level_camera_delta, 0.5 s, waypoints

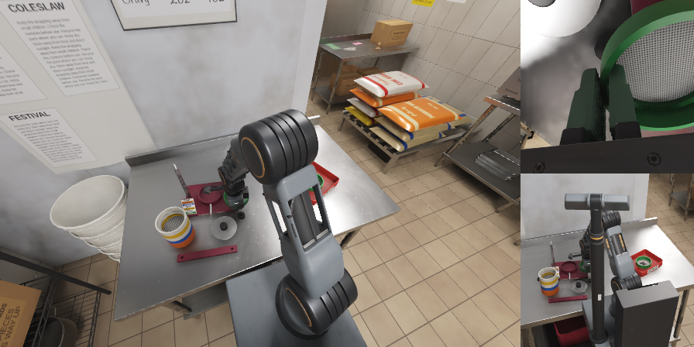R -91 649 413, 0 100 0, -15 0 99, 8. Base. Head -18 48. Camera 747, 0 75 67, 100 0 0

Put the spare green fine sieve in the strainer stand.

R393503528500500500492 B501500500
